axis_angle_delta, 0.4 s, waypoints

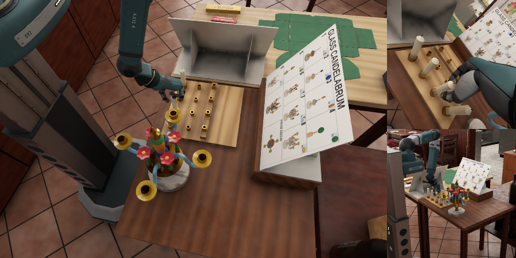R 402 139 108, 0 0 -100, 94 34 0, 22, tips 15 21 124, 15 72 125, 6 43 74. Base. Camera 624 -380 799, -15 50 -86, 98 21 -5

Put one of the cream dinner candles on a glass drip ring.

position: 0.0 0.0 0.0; rotation: -0.73 -0.37 -0.57 0.2; gripper: 1.3; thumb: 0.0 0.7 0.0; index: 0.0 -0.5 0.0; middle: 0.0 0.0 0.0
base: 0.0 0.0 0.0
